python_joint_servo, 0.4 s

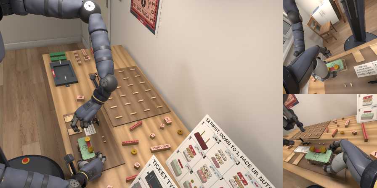R joints 29 14 -41 44 106 -58 -39, 488 -28 39, -48 67 -57, 82 58 0, 59, tips 15 9 124, 24 83 126, 6 83 126, -10 42 57, -22 41 51. L joints 87 19 -129 79 -36 51 73, 444 57 148, 0 -1 -100, 69 73 0, 60, tips 15 -9 125, 24 -84 125, 6 -84 125, -10 -40 66, -22 -39 60. Torso joints 850. Base. Camera 730 -554 882, -8 77 -64, 98 18 10
right.servo_j([0.509, 0.248, -0.717, 0.761, 1.852, -1.007, -0.679])
right.gripper.move(0.059)
right.move_thumb(0.015, 0.009, 0.124)
right.move_index(0.024, 0.083, 0.126)
right.move_middle(0.006, 0.083, 0.126)
right.move_ring(-0.010, 0.042, 0.057)
right.move_little(-0.022, 0.041, 0.051)
left.servo_j([1.511, 0.338, -2.243, 1.378, -0.630, 0.882, 1.280])
left.gripper.move(0.060)
left.move_thumb(0.015, -0.009, 0.125)
left.move_index(0.024, -0.084, 0.125)
left.move_middle(0.006, -0.084, 0.125)
left.move_ring(-0.010, -0.040, 0.066)
left.move_little(-0.022, -0.039, 0.060)
torso.move(0.850)
base.move(0.000, 0.000, 0.000)

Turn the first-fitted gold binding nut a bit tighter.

right.servo_j([0.543, 0.304, -0.703, 0.804, 1.852, -1.056, -0.625])
right.gripper.move(0.075)
right.move_thumb(0.015, 0.001, 0.124)
right.move_index(0.024, 0.092, 0.126)
right.move_middle(0.006, 0.092, 0.125)
right.move_ring(-0.010, 0.040, 0.065)
right.move_little(-0.021, 0.040, 0.058)
left.servo_j([1.574, 0.385, -2.249, 1.465, -0.634, 0.885, 1.310])
left.move_little(-0.021, -0.039, 0.060)
